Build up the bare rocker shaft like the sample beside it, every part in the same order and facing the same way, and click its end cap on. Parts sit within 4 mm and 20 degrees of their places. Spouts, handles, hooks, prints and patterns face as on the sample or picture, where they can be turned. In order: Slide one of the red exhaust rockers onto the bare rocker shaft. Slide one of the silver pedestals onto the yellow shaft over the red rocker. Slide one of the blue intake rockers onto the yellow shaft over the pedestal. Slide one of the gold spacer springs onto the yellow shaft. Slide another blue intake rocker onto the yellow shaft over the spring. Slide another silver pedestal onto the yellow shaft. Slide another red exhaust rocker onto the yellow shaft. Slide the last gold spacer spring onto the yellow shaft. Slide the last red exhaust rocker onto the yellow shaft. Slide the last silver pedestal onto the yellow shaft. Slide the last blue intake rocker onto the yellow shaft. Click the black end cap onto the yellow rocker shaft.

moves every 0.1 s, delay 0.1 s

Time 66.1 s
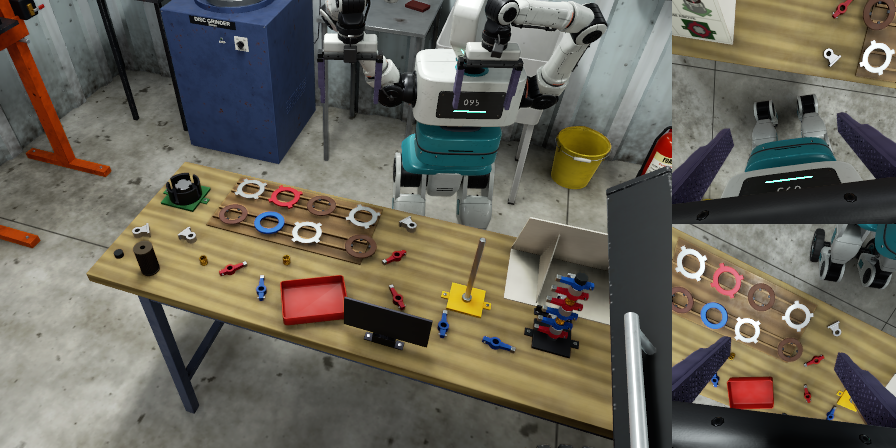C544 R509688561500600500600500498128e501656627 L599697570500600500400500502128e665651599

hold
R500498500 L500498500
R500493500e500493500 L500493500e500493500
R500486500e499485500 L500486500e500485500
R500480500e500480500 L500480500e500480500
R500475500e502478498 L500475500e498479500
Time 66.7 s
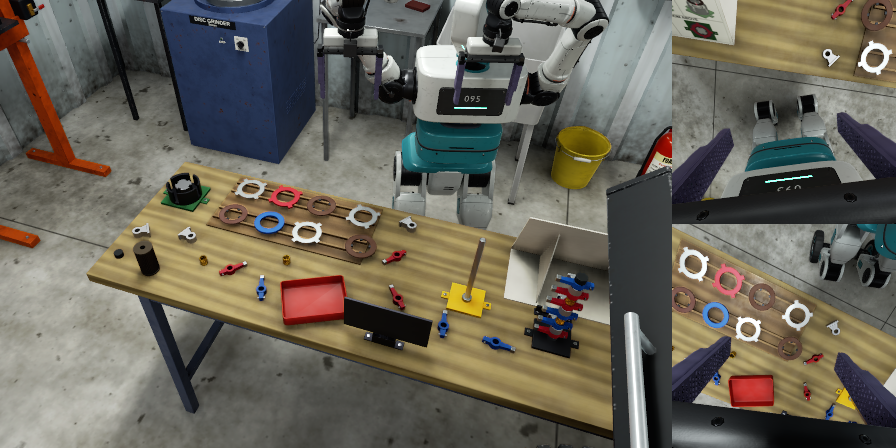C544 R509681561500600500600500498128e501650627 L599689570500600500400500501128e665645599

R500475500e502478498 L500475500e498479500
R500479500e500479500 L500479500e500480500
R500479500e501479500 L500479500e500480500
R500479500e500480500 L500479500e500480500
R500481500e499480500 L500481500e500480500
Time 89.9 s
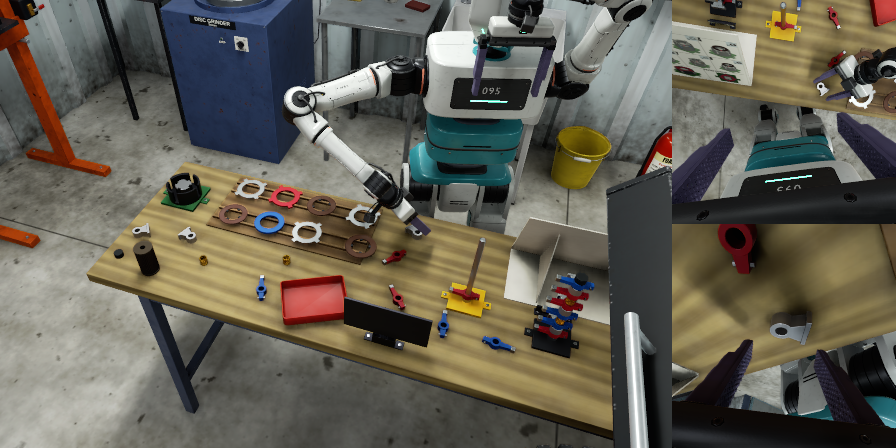C544 R564783544553580529452500588076e475693563 L600664532500600500400500502128e666619561

hold
hold
R500510500
R500520499
R499520499
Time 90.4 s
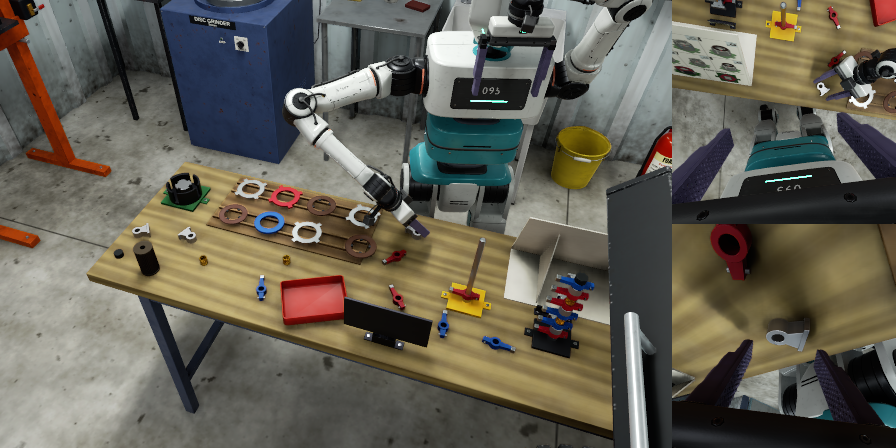C544 R564788544553580529452500588076e476695561 L600664532500600500400500502128e666619561

R499514500500500500460
R500507501500500500460
R500503500500500500460
R500501499500500500460
R500500500500500500490
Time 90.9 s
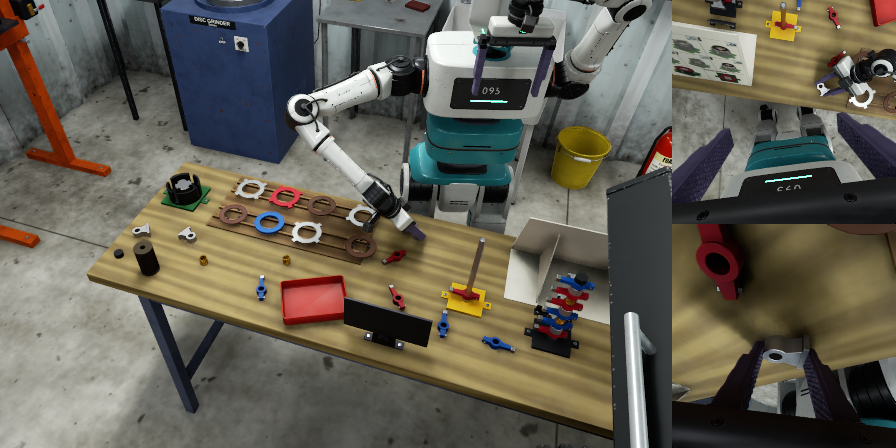C544 R564792544553580529452500588048e477697560 L600664532500600500400500502128e666619561

R500500500500500500490
R500500500500500500490
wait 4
R501493499500501500500
R502484496500502500500
R505471490500504500500e498486502
R509460483500507500500
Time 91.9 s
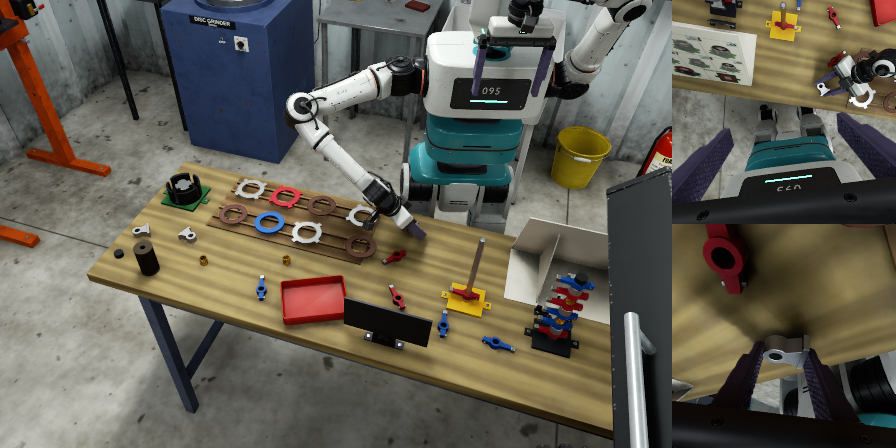C544 R564787542553580528454500589048e476694561 L600664532500600500400500502128e666619561

R515456473500511500500
R519457465500514500500
R521458461501515499500
R521460459500516499500
R521460458500516499500
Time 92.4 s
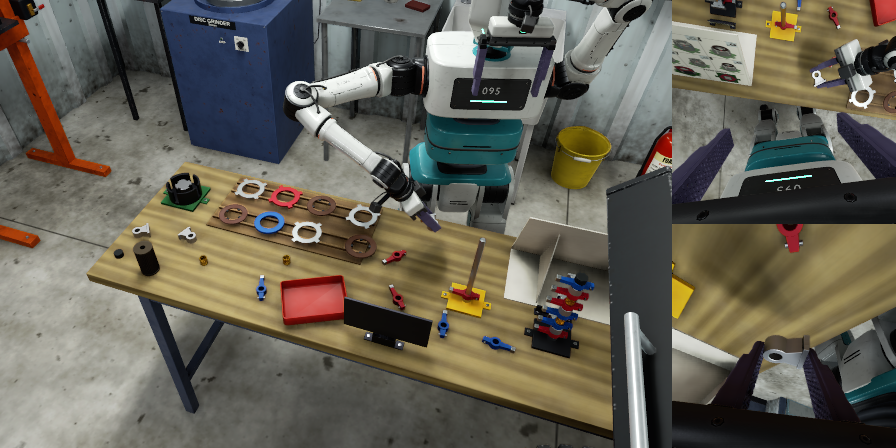C544 R575761523559580512480500598048e478685557 L600664532500600500400500502128e666619561

R521460458500517500500
R521460459500517500500e514477483
R520461459499517500500e517474483
R520461459500516499500
R519462460500516499500
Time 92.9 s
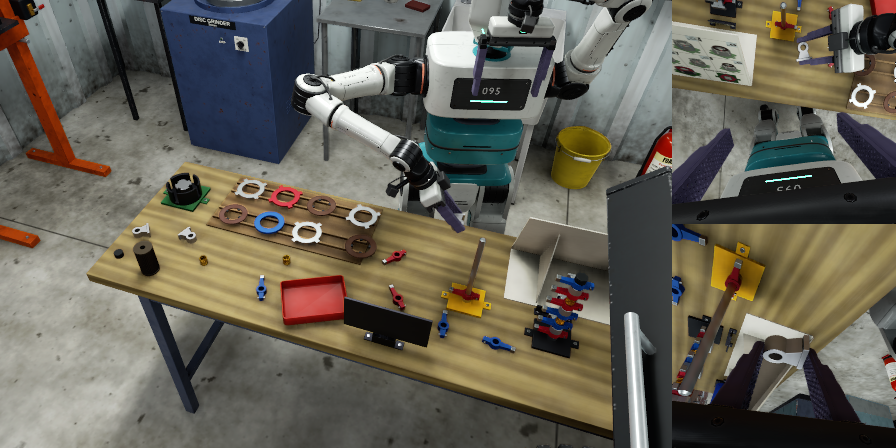C544 R586742502559580495508500600048e487673548 L600664532500600500400500502128e666619561

R517466464499514500500
R514472471499512500500
R510481480500508500500
R505489488500505499500
R502495494
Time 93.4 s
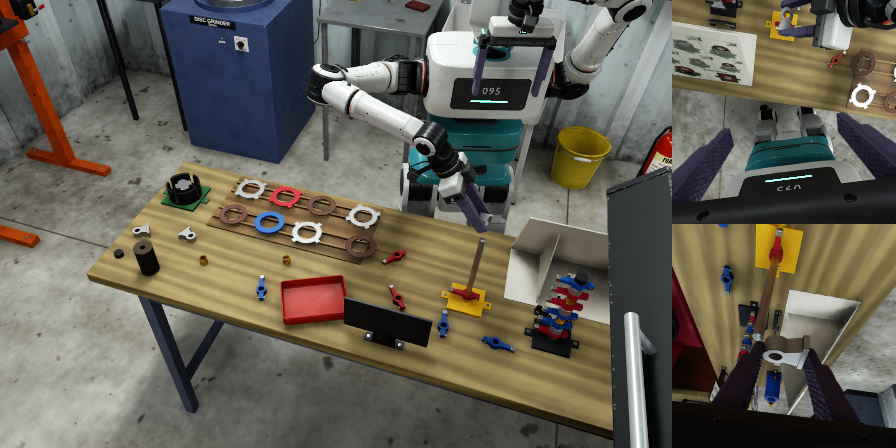C544 R594727487557580483529499596048e495665542 L600664532500600500400500502128e666619561

hold
hold
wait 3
R499501500
hold
hold
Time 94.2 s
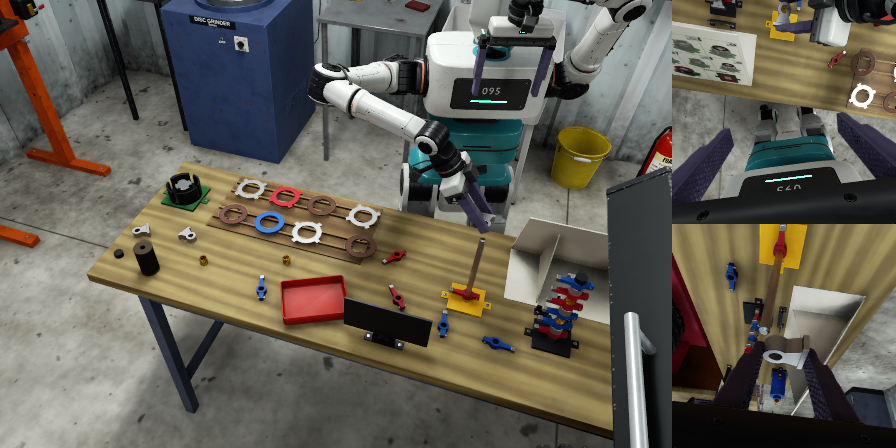C544 R594726486558580482530500595048e495665542 L600664532500600500400500502128e666619561

hold
R500500497
R500501493499500501500
R500503490
R500504490
R500505493
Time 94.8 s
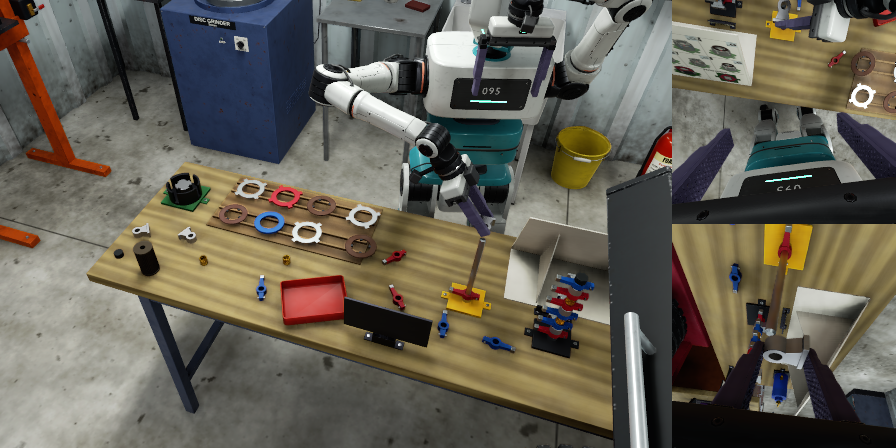C544 R594727483557580482530500595048e497666541 L600664532500600500400500502128e666619561

R500506496
R500507499
R500508500
R500510500
R500513500
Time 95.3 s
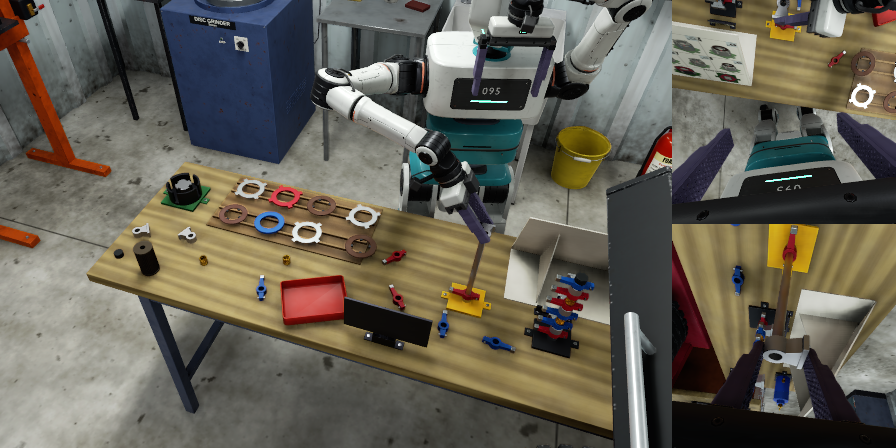C544 R594731481557580481530501595048e497667540 L600664532500600500400500502128e666619561

R500520500
R500527500
R500535500
R500542500
R500545500
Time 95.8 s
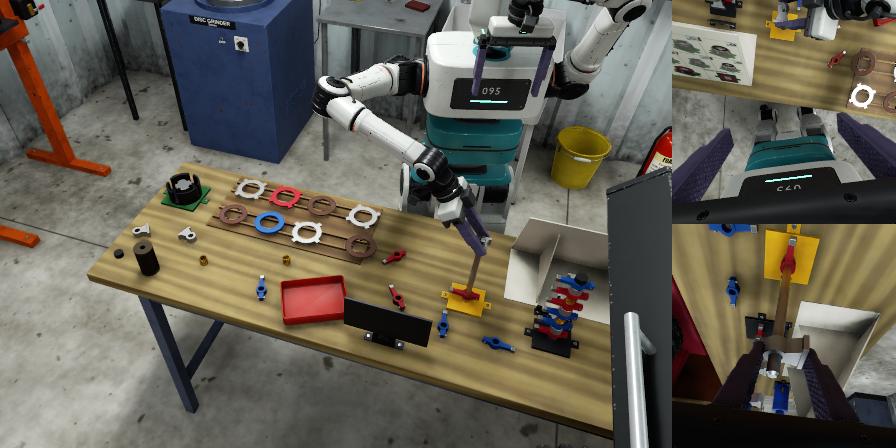C544 R594746481557580481530501595048e498674537 L600664532500600500400500502128e666619561

R500545500
R499545500
R499544500
R500542500
R500538500
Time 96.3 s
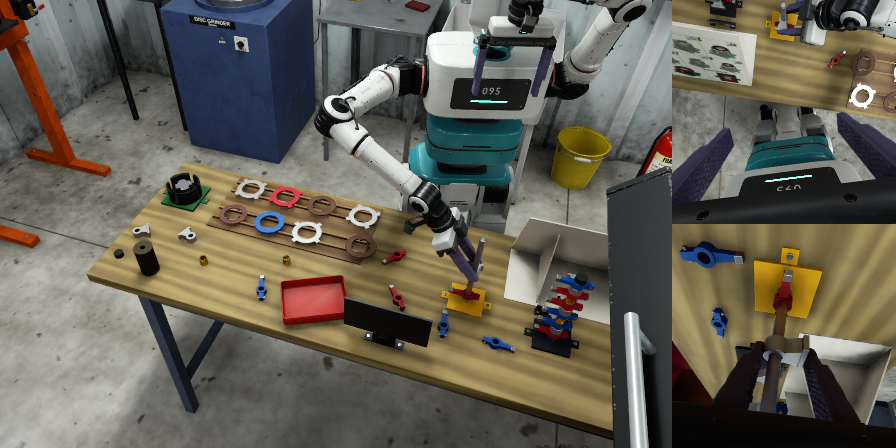C544 R594773481557580482530500595048e501686533 L600664532500600500400500502128e666619561

R500527500
R500516500
R499509500
R500505500500500500520
R500502500
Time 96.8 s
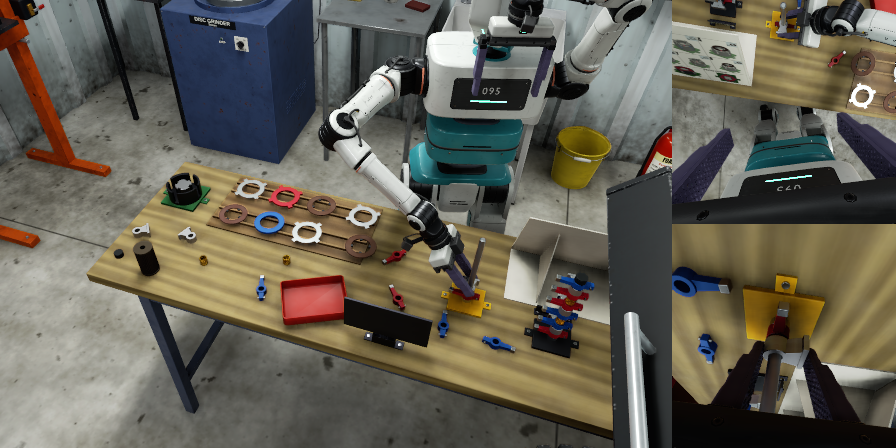C544 R594783481557580481530501595048e503692532 L600664532500600500400500502128e666619561

hold
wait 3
R500500500
hold
hold
R494497502
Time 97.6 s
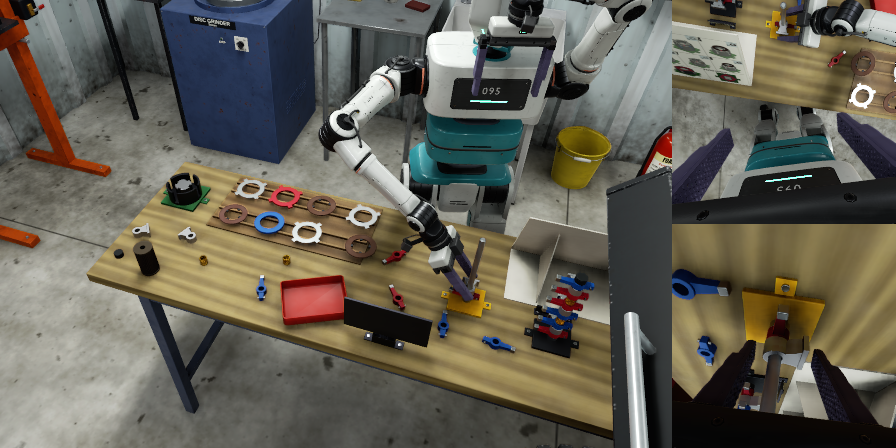C544 R594783481557580481530501595068e502692532 L600664532500600500400500502128e666619561

R485493505
R471488509501498501500
R458485512501496503500
R447487511501490506500
R442492510502483509500
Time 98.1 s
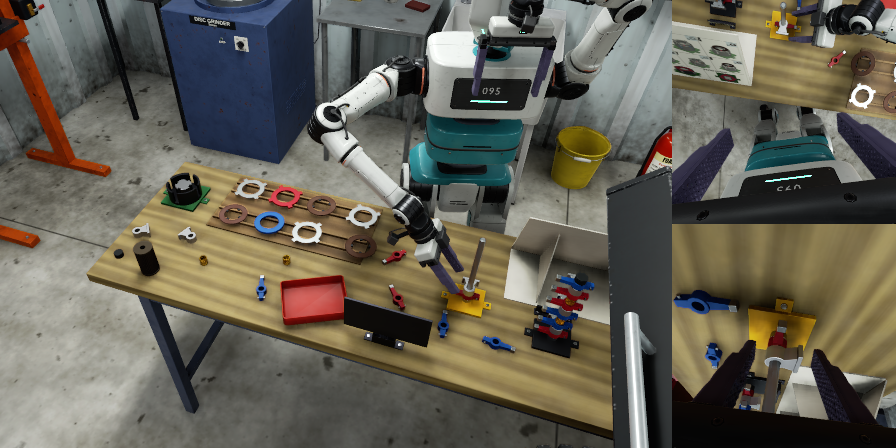C544 R579777485555582484526501597068e490689542 L600664532500600500400500502128e666619561

R439498508503478512500
R438502506502475514500e497494504
R438503504500473515500e501492499
R438502503499473515485e500492501
R437502502497473515500e498494503
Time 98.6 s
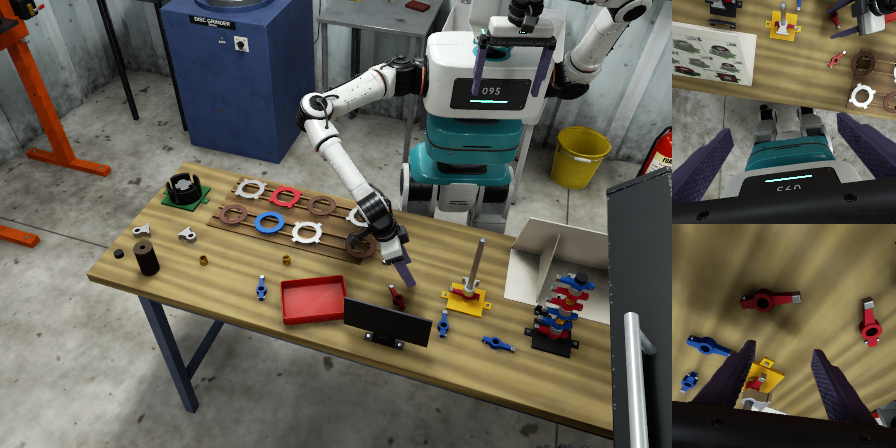C544 R545776488536593506481501598068e487687545 L600664532500600500400500502128e666619561

R436503501495474515500e496494505
R436502500494474514500
R437501500493474513500
R438501499492474512500
R438501498490474512500
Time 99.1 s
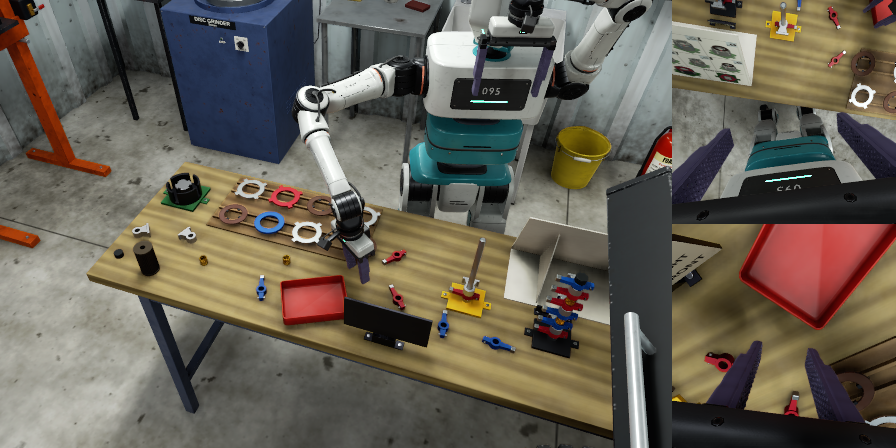C544 R510777487508599506436501577053e481685552 L600664532500600500400500502128e666619561

R439501497489474511500
R440501497489474509500
R441500497488473507500e484502534
R442501497487473506500e485504535
R443504496486474505500e488508533
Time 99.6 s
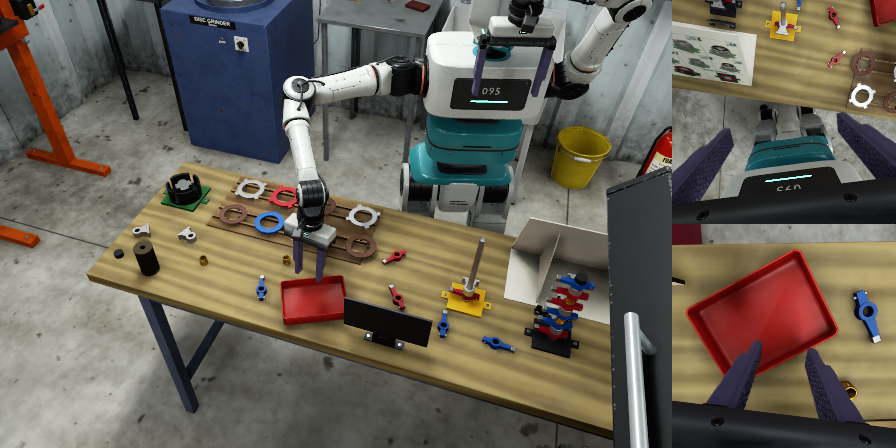C544 R477778485495598483407501536053e472686569 L600664532500600500400500502128e666619561

R446508496486475504500e492509526
R455512497487477502500
R465514498489481501500
R476511498492487501500
R486507498495492501500
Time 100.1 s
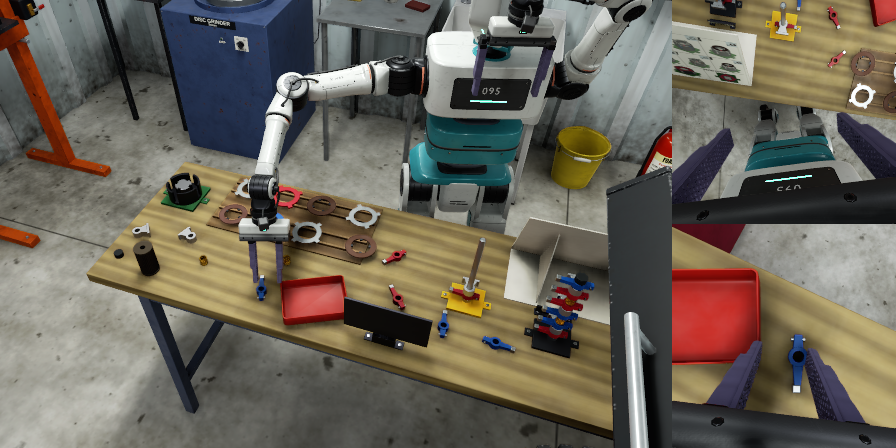C544 R452783483503592460400502495053e470692576 L600664532500600500400500502128e666619561

R495503499498496501500
R499501500
hold
hold
R500510499500499501500
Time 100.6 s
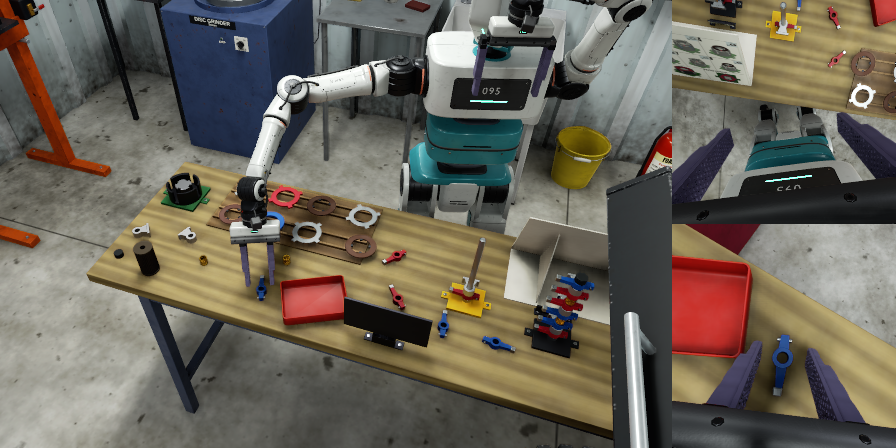C544 R450785483505591458400500490053e470692576 L600664532500600500400500502128e666619561

R500519499
R500519500
R499513500500500500460
R500507500500500500460
R501502499500500500460
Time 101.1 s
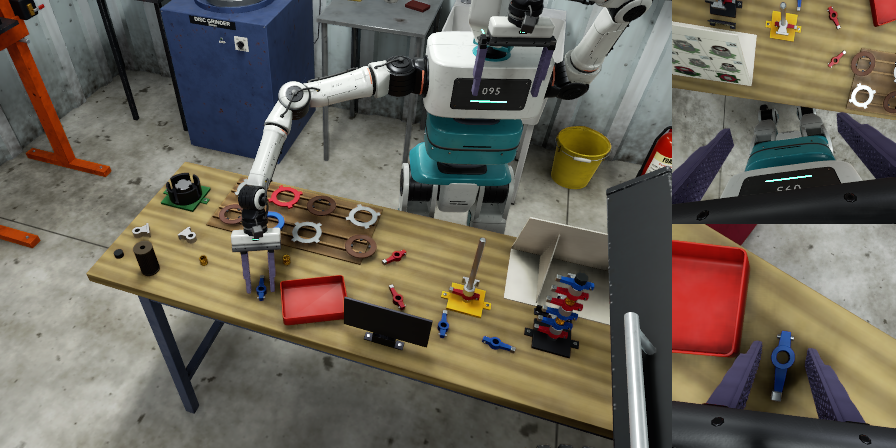C544 R450792482504591458401500489053e471695572 L600664532500600500400500502128e666619561

hold
R500500500500500500460
R500500501500500500472
hold
hold
